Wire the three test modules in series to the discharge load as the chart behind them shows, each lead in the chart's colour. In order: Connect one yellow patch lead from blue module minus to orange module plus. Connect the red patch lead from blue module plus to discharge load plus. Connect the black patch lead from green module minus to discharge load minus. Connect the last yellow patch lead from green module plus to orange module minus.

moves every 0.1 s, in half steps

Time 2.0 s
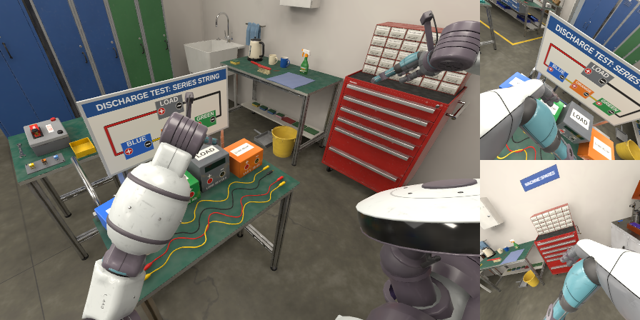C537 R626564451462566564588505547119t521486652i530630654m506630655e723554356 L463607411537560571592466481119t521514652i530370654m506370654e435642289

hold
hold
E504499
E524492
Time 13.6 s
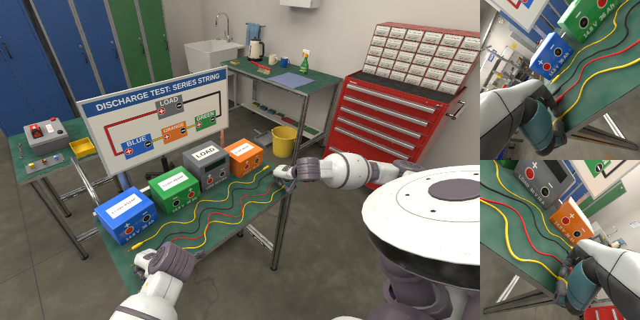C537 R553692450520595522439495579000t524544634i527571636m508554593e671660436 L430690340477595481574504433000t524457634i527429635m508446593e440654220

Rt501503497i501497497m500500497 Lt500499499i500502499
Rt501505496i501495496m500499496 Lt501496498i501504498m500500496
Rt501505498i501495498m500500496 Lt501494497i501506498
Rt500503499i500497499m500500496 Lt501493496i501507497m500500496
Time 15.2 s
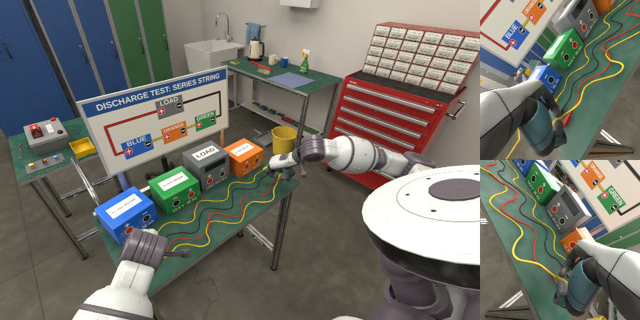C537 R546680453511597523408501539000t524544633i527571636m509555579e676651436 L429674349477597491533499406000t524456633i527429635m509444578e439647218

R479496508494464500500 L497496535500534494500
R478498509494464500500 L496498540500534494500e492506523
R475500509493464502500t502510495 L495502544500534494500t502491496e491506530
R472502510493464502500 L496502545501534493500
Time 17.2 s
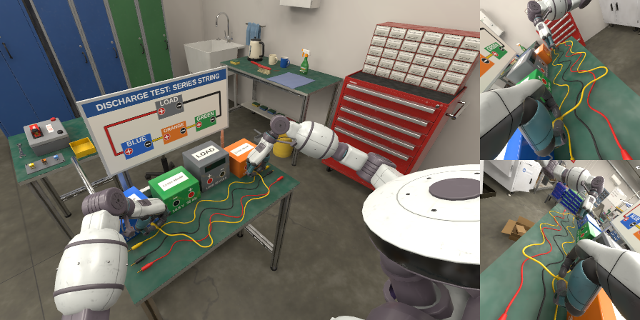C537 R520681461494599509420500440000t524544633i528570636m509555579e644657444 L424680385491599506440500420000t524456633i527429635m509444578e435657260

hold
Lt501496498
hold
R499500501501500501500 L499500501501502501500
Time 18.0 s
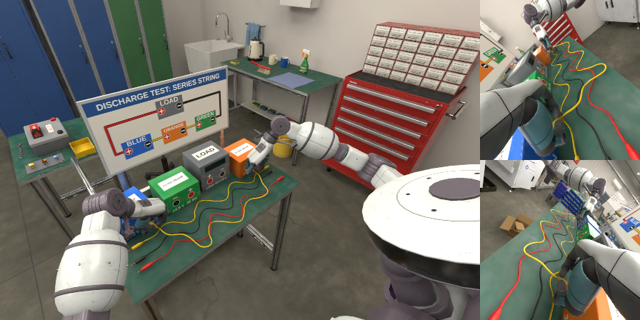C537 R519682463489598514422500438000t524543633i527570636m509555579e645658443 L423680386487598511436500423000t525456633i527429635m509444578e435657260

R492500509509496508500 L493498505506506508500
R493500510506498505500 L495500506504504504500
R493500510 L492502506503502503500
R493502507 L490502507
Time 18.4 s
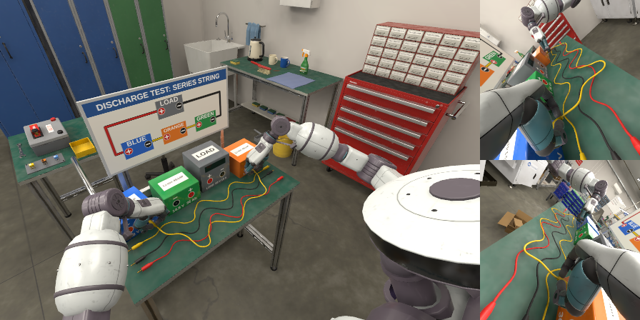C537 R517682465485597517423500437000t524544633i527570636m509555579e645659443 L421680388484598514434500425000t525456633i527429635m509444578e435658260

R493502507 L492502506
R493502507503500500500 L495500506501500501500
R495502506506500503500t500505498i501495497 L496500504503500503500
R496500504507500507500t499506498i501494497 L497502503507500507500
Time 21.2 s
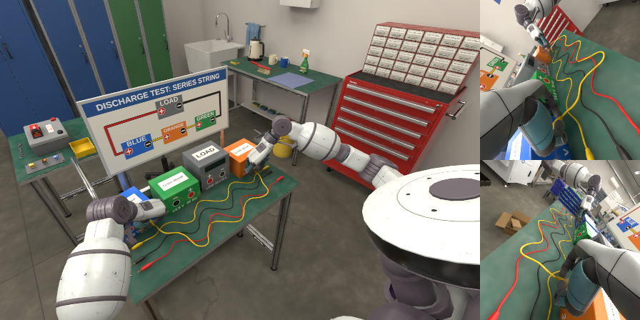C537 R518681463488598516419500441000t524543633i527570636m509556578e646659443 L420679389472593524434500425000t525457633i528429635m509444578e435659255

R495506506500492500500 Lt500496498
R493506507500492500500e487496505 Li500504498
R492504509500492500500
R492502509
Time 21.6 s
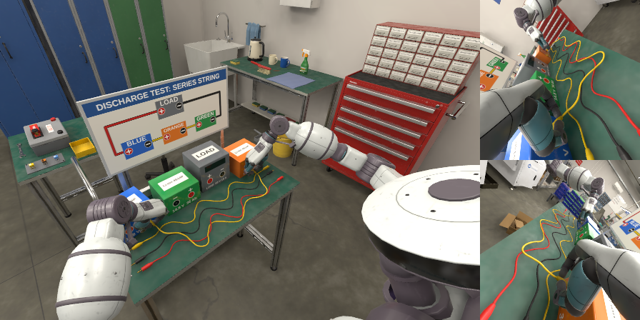C537 R517682464487598515423500436000t524543633i527570636m509556578e643658444 L420680389472593524434500425000t525457633i527429635m509444578e435660255

R492502509
R495502509 Lt500495498i501505498
R495502509 Lt500494497i501506497
R496502507504500501500 Lt500492497i501507496
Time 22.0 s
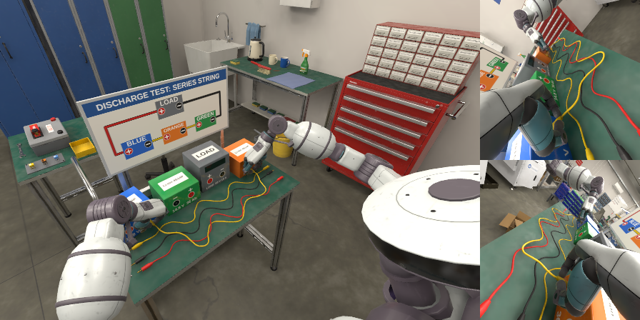C537 R516682466487598516423500436000t524543633i527570636m509556578e641659444 L420679389472593524434500425000t525457633i527429635m509444578e435660255

R497500503507500504500
R499500501509502508500
R499498501512502511500 Lt501492496i502508496
R500498500512500511500t500505498 Lt501491495i502509495
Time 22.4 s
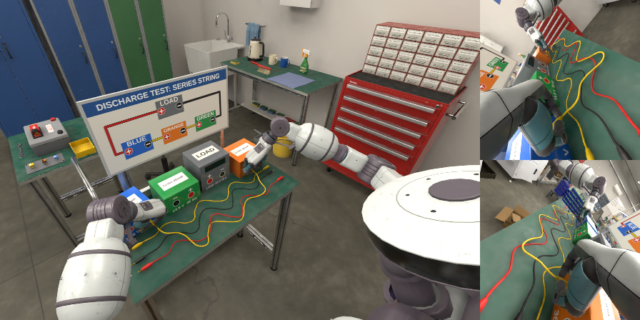C537 R515682467482596523423500436000t524543633i527571636m509556578e644659443 L420679389472593524434500425000t525457633i527429635m509444578e435660255

R500498500510500510500 Lt501491496
R500500500506500505500t500506498i501494497m500499501 Lt500494497i501506497
Rt500507497i501493496 Lt499496498i500504498
Rt500508497i501492496
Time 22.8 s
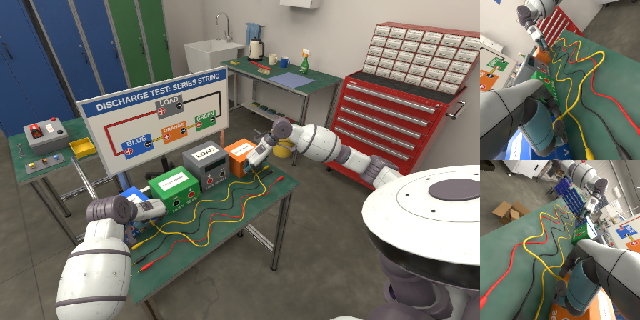C537 R515682467478594526423500436000t524543633i527571636m509555579e647660442 L420679389473593524434500425000t525457633i527429635m509444578e435660255

Rt500509496i502491495 Lt500496498
Rt501512494i503488493 Lt500493497i501506496m500500501
R497500503t502518491i504483489 L499500501t501489495i502510494
R496500504t502517491 L497500503499502499500t501485493i503513492
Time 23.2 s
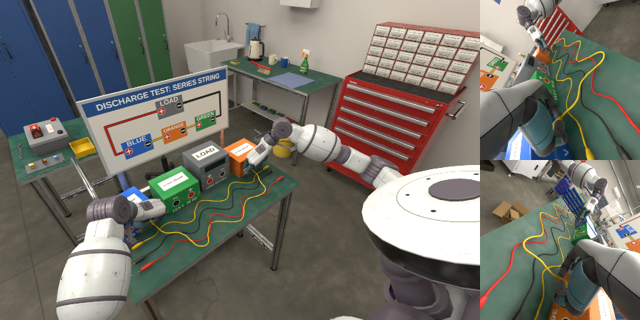C537 R515682467478594526423500436000t524543633i527570636m509555579e647660442 L420679389473593524434500425000t525457633i527429635m509444579e435660255

R493500505i502484490 L493500505t501483492i503515491
R492500509t502518491i504482489 L490500507499504499500t501482491i503516490
R490500510501498501500 L488502510t501483491e498492511
R488502510503498503500 L488502510m500500499
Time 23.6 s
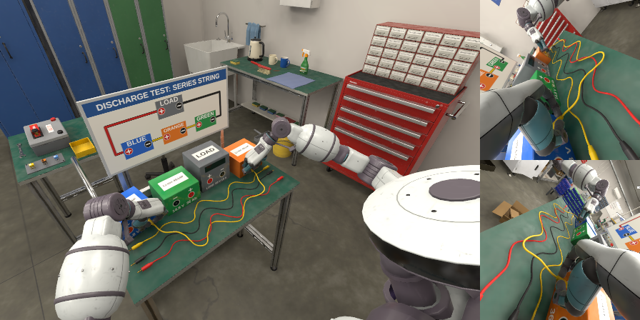C537 R514682468478594527423500436000t525543634i527570636m509555579e646660443 L418679390474594524433500426000t526456634i529430635m509444579e435659257

R488500513503498503500i503483489 L488502510500502500500
R488502516 L485504513
R487502518501498501500 L484504515500502500500
R488502516 L483504512
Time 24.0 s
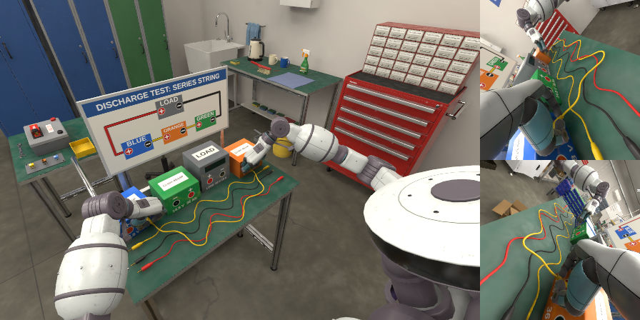C537 R512682469476593528425500434000t526543633i527570636m509555579e644661443 L417680392474594524432500427000t527456633i529430635m509444578e435659259

R490502510
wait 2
R493502510
R495502509
R497502506 L493502505
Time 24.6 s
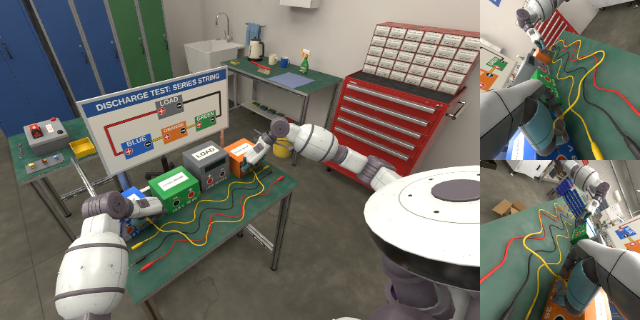C537 R512682469476593528425500434000t526543633i527570636m509555579e644661443 L417680392474594524431500427000t527456633i529430635m509444578e435659259

R500502503 L497502500
R503502500 L500502497
R503502497 L503502497
R503502497
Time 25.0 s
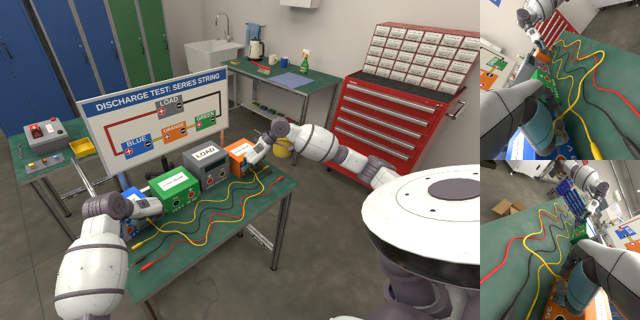C537 R512682469476593528424500435000t525544633i527570636m509555579e645661443 L417680391474594524432500427000t526456633i529430635m509444578e435659258

Rt501516492i503485491m500501499
Rt501514493i503486492
Rt502516492i503484491
Rt501511495i502489494 Lt501489494i501511494
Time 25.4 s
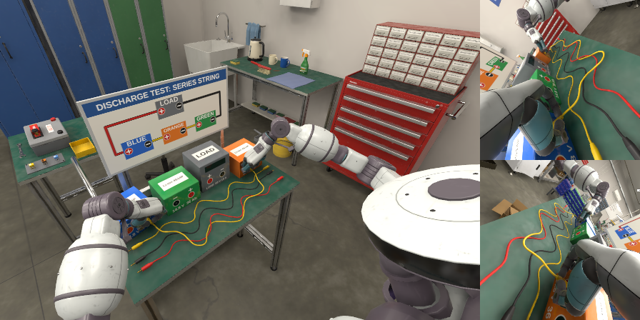C537 R513682469476593528424500435000t525544633i529570636m509556578e645661443 L417680391474594524432500427000t526456633i529430635m509444578e435659258

R500500500t500503499i499497499 Lt500497499i500503499
R499500499t500499500i497501500 Lt500501500i500499500
Rt500499500i499501500 L501500499
R501500499t500499500i499502500 L503500497t500501500i500499500
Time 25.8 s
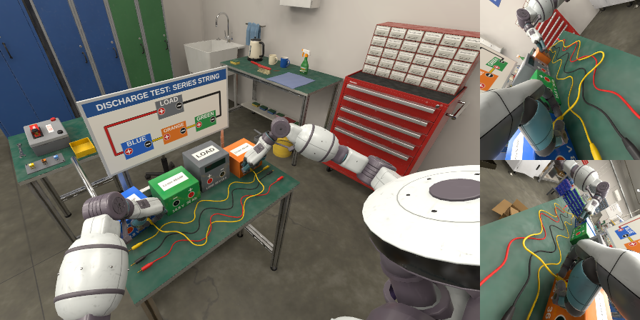C537 R513682469476593528424500435001t525542634i527571637m509556578e645661443 L417680391474594524432500427000t525457634i529429635m509444578e435659258

R504500496t500499500 L504500496t500501500i500499500
R508498491500502500500t500496499i499504499 L507498493t501504500i500496500
R511492488500508500500t500492501i499508499m500498506 L511492488500494500500t500506500i499493500m500501505
R514486485499514501500t499494500i499507499m500497509 L515486484503486500500t499504500i498494500m500501507
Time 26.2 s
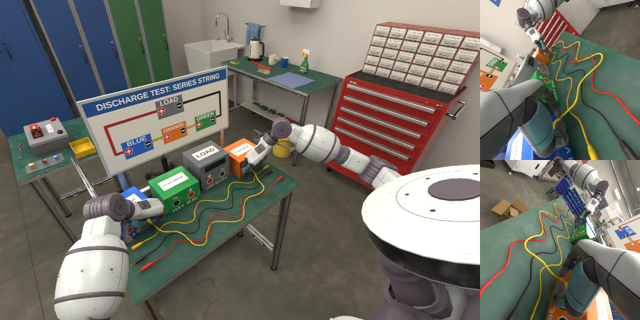C537 R514681468477593528423500437007t525539633i526575636m509556579e647660442 L419679390474594524433500426005t526460634i529425635m509445579e435659256

R519480479499522501500t500498500i500504500m500499510e537484499 L520480478504478498500m500500507
R526476472499528501500t500502499m500500508 L524476471504474498500i498499500m500500508
R537472469499532501500i500499500m500501506 L527472462504470498500m500500507
R541476470496536502500m500500504 L528474458504466498500m500501506
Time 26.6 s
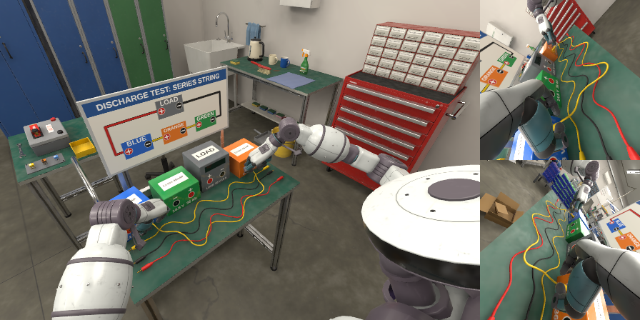C537 R520676462482593532412499453009t524537633i526579636m509554591e656657442 L423674384470593521448503415008t525462634i526421635m509445589e435657246

R540482477496538502500 L525482458504466498500m500500503
R536490482497536503500 L520490461504466498500
R532494486499536501500 L513494466506466497500
R531496490497536500500 L510498468506466497500e505486459
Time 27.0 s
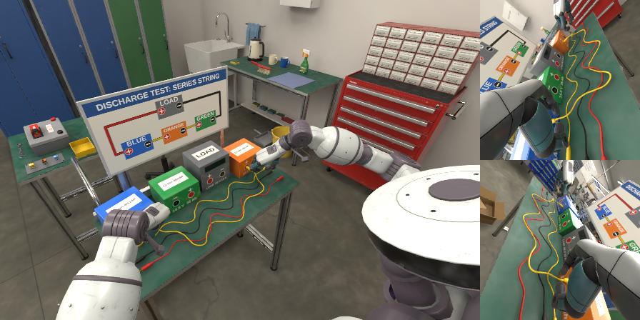C537 R528673458490594534402497479008t524538633i526579636m509554592e666654439 L428671375467593516471506404008t525462634i526421635m509446592e436655235

R532500492497538500500 L509498467504464498500
R535502492499538501500 L509500464504464498500
R539502493499536501500 L511502461504466498500
R538502494499536501500 L510504460504466498500
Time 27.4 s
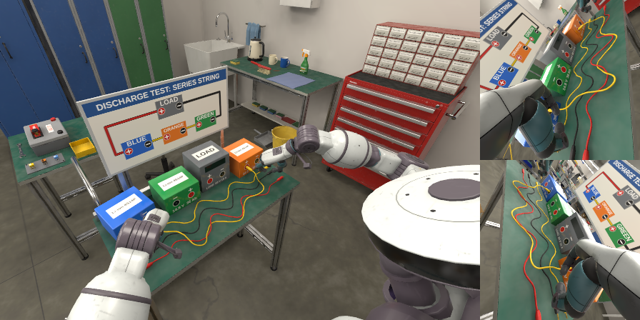C537 R536673457498594534400496506008t524538633i526579636m509554592e672653438 L430671367465593510497510401008t525462634i526421635m509446592e438653227

R537504496497536500500 L507504463504466498500
R532506497497538500500e517490497 L503506467501464499500
R530508500497538500500e507496498 L502508472501464499500
R527510500499536501500e500504497 L502512474504466498500
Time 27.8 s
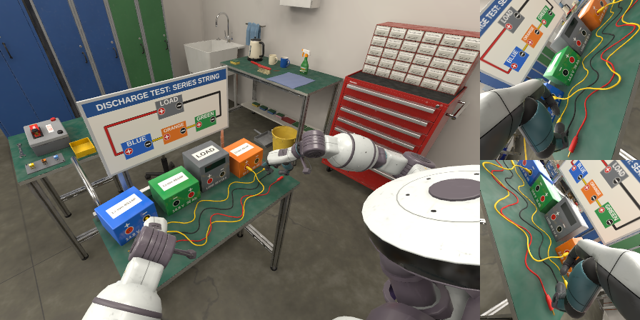C537 R544674456506595531406495534008t524538633i526579636m509554592e676651436 L430672360464593504523513404008t525462634i526421635m509446592e439653223

R527516503499536501500e500506497 L499516475504466498500
R529522507499538499500 L495520473503464500500
R527532512499538499500 L490530472501464499500
R523538516497536500500 L486536476501466499500
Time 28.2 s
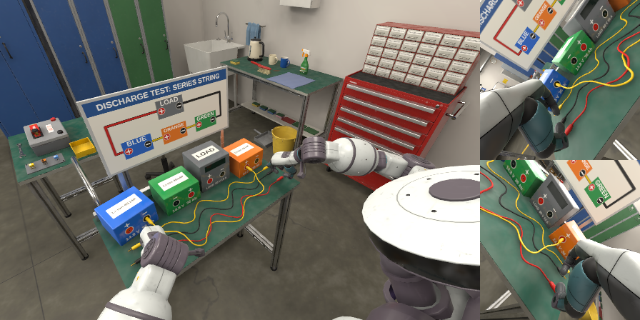C537 R550679457514595527419495558008t524538633i526579636m509554592e676653436 L430677354466594498547515413008t525462634i526421635m509446592e440655221

R518536516497532500500 L485538484503470500500
R512532517500526500500 L487532491503476500500
R505522513501518499500 L488524495500484500500
R502516507500512500500 L491516498500490500500
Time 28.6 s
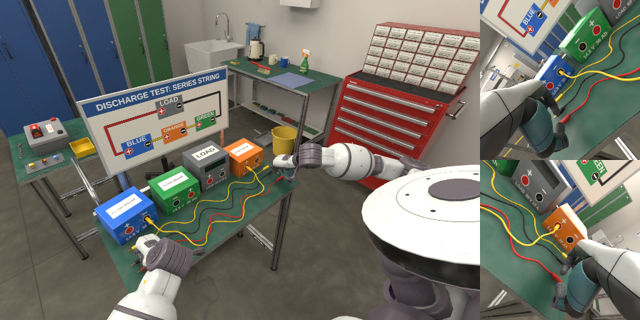C537 R553686460518596523431495573008t524538633i526579636m509554592e674657435 L427683351467594494562517423008t525462634i526421635m509446592e441659222

L496506499500494500500
R501502501
hold
R500500500
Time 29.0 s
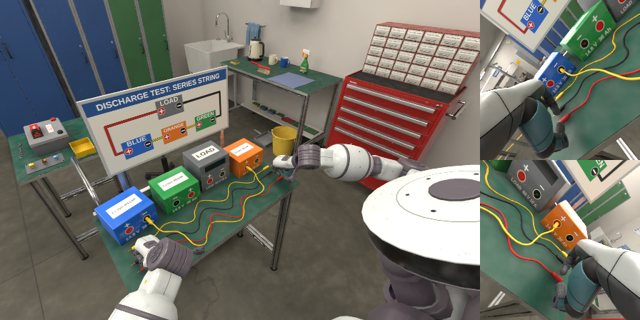C537 R553686461518596523433495574008t524538633i526579636m509554592e674657435 L426684351467594493564517425008t525462634i526421635m509446592e441660223

L499502501
R496504502 L497506506
R493506505500500497500 L498510511e498502511
R489510506 L496514516
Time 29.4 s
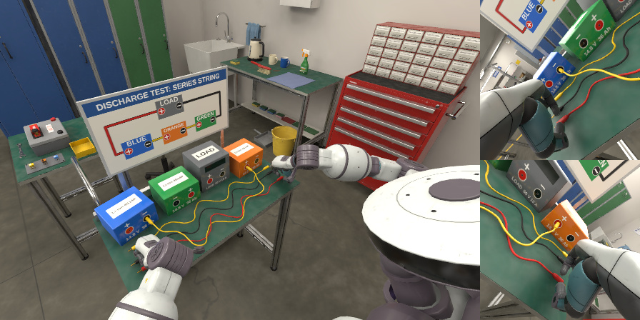C537 R552687461519595523433496574008t524538633i526579636m509554592e673658435 L426686352467594493564517425008t525462634i526421635m509446592e441660224

R487512505 L495516517
R487512505 L498522511
R490512505 L500520503499498499500
R494514503 L504514496493496493500
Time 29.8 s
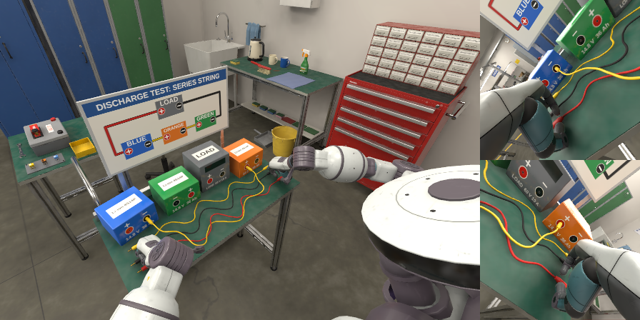C537 R550690462520595522433496574008t524538633i526579636m509554592e670660436 L425690354469595492565515425008t525462634i526421635m509446592e441663226

R499516501 L505508494487494491500
R499514501 L507502495487494491500
R499510501t500501500i501497500 L506502497490496490500t499498500i500502500
Rt500504500i501495500 L503502497t500495500i501505500
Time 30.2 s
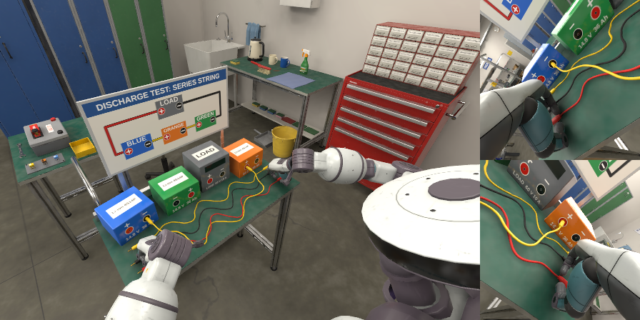C537 R550692463520595523433496574007t524538633i526577635m509554592e670661435 L427690352476595483568504427007t524461633i526422635m509446592e440664231

R500504500i501495500
Rt500504500i500495500 L499502499i500505500
Rt500503500i500495500 Lt500497500i500504501
Li500504501
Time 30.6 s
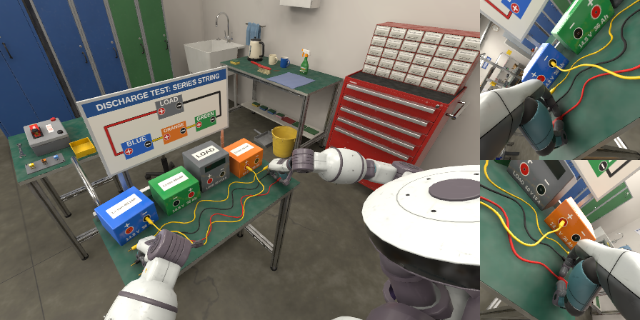C537 R549692463519595523433496574000t524542633i527571635m509554592e670661435 L427690352476595483568504427000t524457634i527428635m509446592e440664231

Rt500503500i501496501 Lt500497500i501504501
Rt500500499i500499500 Lt500500499i500501499
R501504499t500503498i500497498m500500498 Lt500498498i500503498m500500498
Rt501505497i501495497m500499496 Lt501495497i501505497m500501496
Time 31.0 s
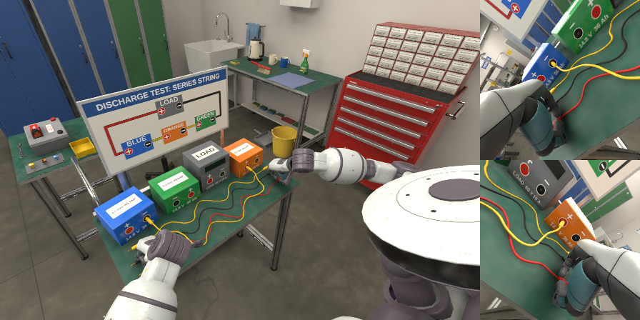C537 R550692463519595523433496574000t524543633i527571635m509554592e670661435 L427690352476596483568504427000t524457633i527429635m509446591e440664231

Lt501494497i501506497
R500500500t501507497i501493497m500500496 Lt501492496i501507496m500500496
R500492500500498500500t501508496i501492496m500500496 L501498501500502500500t501491496i502508496m500500496
R500482500500494500500i501493496m500500496 L500494500500506500500m500500496
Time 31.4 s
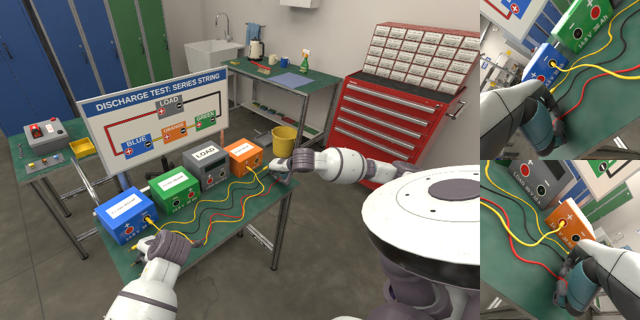C537 R549692463519595523432496574000t525543633i527570635m509554586e670661435 L427690352476596483567504426000t524456633i528429635m509446586e440663231

R500468500499490499500t500506498i501494498m500500496 L500486500499510499500t501492497i501507497m500500496
R500454500497486500500t500504499i501496499m500500496e509472505 L501476499500514497500t501496498i500505498m500500496
R500438500497480500500m500500496e513462507 L499468499500518497500t501497499i500504498m500500496
R496424496496474499500t501505498i501495497m500500497 L499460499500524497500m500500496
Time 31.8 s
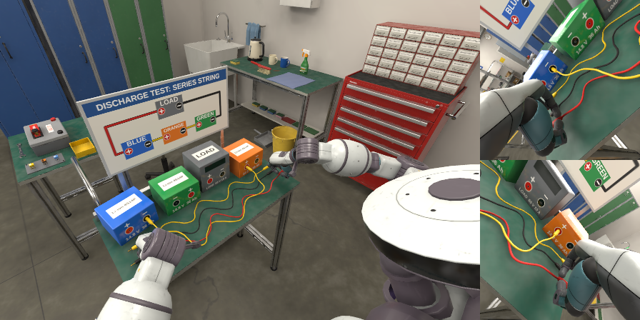C537 R549681463517596524424497565000t524543633i527570636m509554581e672656436 L427685352475596485558503419000t524456633i527429635m509446581e440660228

R480422487496470499500t501506498i501494497m500501497 L500456497500528494500m500499497
R462432482494466500500t501507497i501493496 L499452499500532494500t501496498i501505497
R457456479494464500500t501508497i501492496m500502499 L497454500500532494500t500495498i501506497m500498499
R454478479494464500500t501509496i501491495m500501499 L497458503500532494500t500494497i501507496
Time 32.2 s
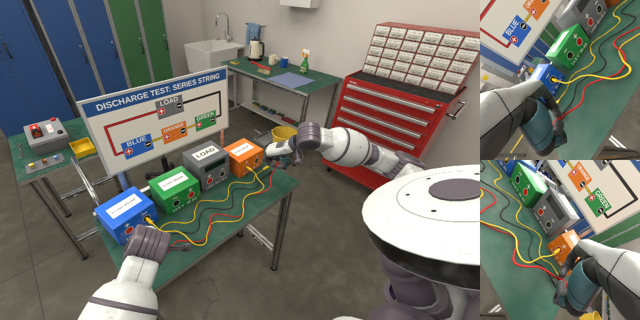C537 R541669459511596524410500544000t524543633i527570636m509555579e668652439 L427675352475596490539501408000t525456633i527429635m509444579e439654224

R445494474493466499500i502491495 L495460506500532494500t500493497i501508496e495472490
R434498469493466499500 L492464509500532494500t501492496
R425500466494464500500 L488472513501532493500t502491496i502509495
R424502465494464500500e434512512 L487478518500532492500
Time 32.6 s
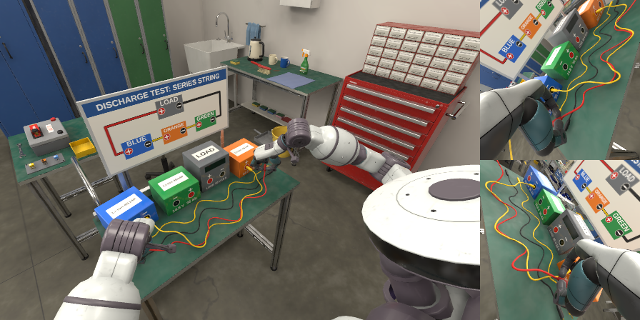C537 R527668452506597522402502519000t524544633i528570636m509556578e656656442 L425668355477597496516499401000t524456633i527429635m509444579e438650224

R424502465494466500500 L484484523498532493500t501491496i502510495
R425502463494466500500 L483492528500532494500
R424500465496464502500 L480504530500532494500
R424502465494464500500 L478510529500532494500
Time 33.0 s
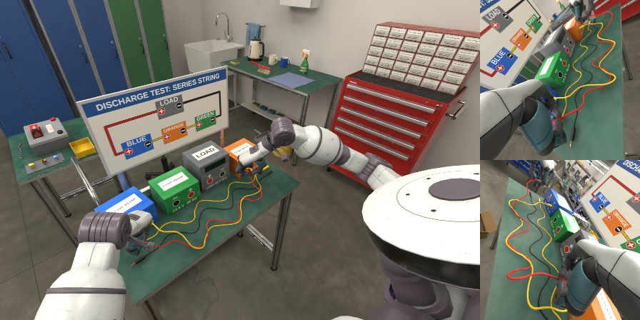C537 R510668444501598519400503493000t524544633i528570636m509556578e641658444 L421667361481598499492498400000t524456633i527430636m509444579e437651230

R425502466494464500500 L478514526500532494500
R429502467494466500500 L480516525501532496500
R438504473494466500500 L481520523501532496500
R444508478494466500500 L484524523500532494500
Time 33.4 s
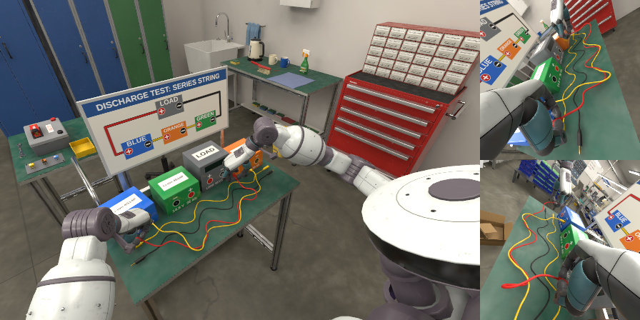C537 R496669437497599515405502468000t524544633i528570636m509556578e624660444 L417671366485599504468499405000t524456633i527430636m509444579e436655237

R443518485496466502500 L484528520500532494500
R439530490496468502500 L484528520498530496500
R439540495496470499500 L484528518498528496500
R446542502497474500500 L486524515498524496500
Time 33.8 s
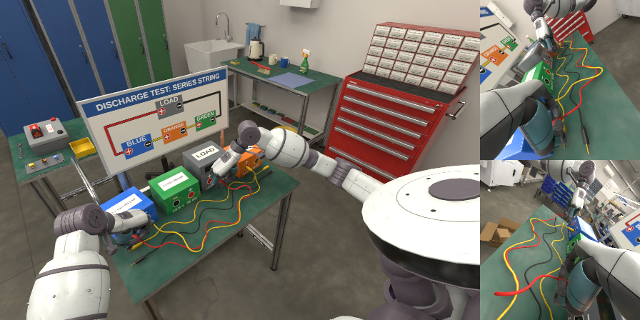C537 R483676435495599510416501446000t524544633i528570636m509556578e611663442 L414677370490599506448500414000t524456633i527430636m509444579e436658246

R462536506497480500500e461506492 L490518510500520497500
R478528507499486501500e477502495 L493512507499514499500
R487514505499492501500 L499506504t502491497
R493508502500496500500 L499502501500504500500t501494498i501507496
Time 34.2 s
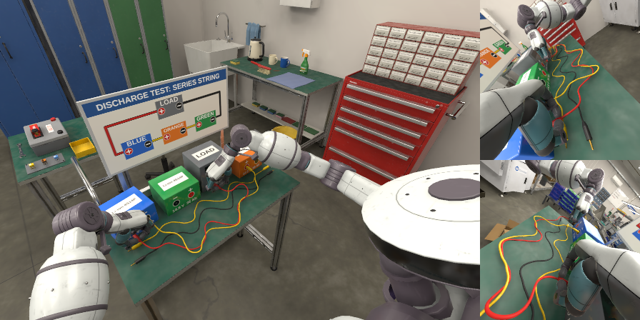C537 R478681437494599508421500439000t524544633i528570636m509556578e605664440 L413680372491599506441500419000t524456633i527430636m509444579e436660251

R497502500500498500500t503506497i501492495 Lt501497499i501505497
Rt502503499i500495497
hold
Rt501503499i501496497
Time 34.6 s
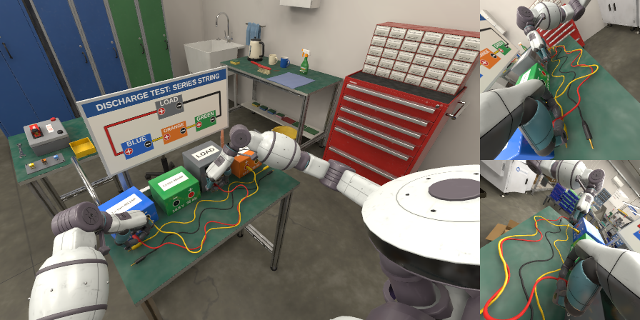C537 R478682436493599508421500438000t525544633i527570636m509556578e604664440 L413680372491599507440500420000t525456633i527430636m509444579e436660251

hold
hold
hold
hold
hold
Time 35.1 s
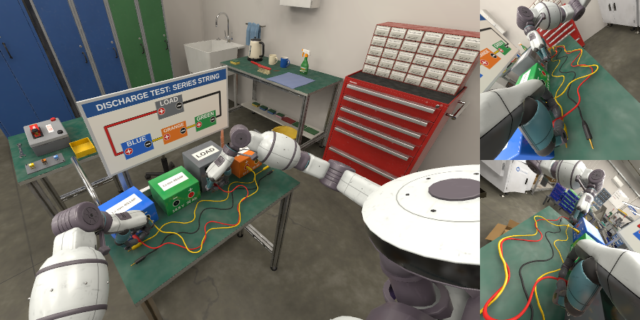C537 R478682436493599508421500438000t525544633i527570635m509556578e604664440 L413680372491599507440500420000t525456633i527430636m509444579e436660251

R497500503500502500500 L497500503500502500500
R493502505499504499500 L495500506501504501500
R492504506497504497500 L493500510500506503500
R492504506499504499500 L493500510500506503500
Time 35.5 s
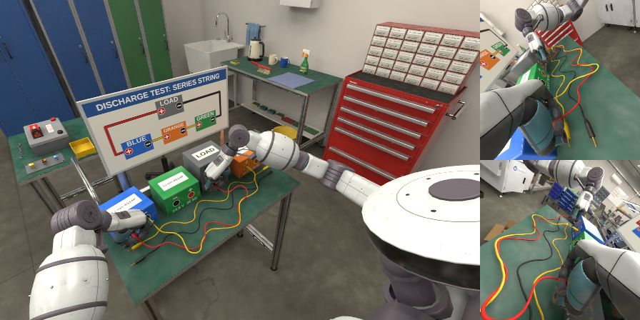C537 R477682437495600507420500440000t525544633i527570635m509556578e603664440 L412680373490599507438500422000t525456633i527430636m509444579e435660253

R490500507 L492500509
R492500509 L492502506
R493500507 L492500506
R495502506 L492502506
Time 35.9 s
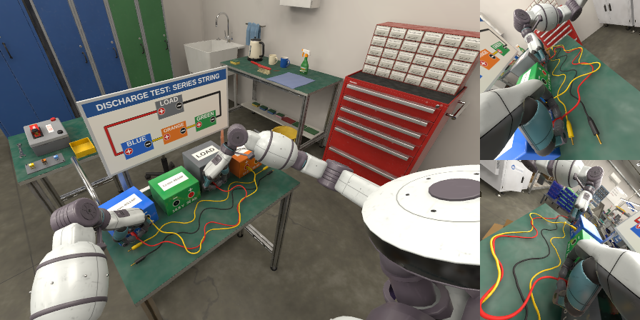C537 R475682439495600507420500441000t525544633i527570635m509556578e601664440 L410680375490599507437500422000t525456633i527430636m509444579e435660255

R496502504503500503500 L493502505503500503500
R496502504510500507500 L497502503506500508500e501498482
R499500501516500512500 L500498500512500514500
R501496499519502515500 L500496500516500518500
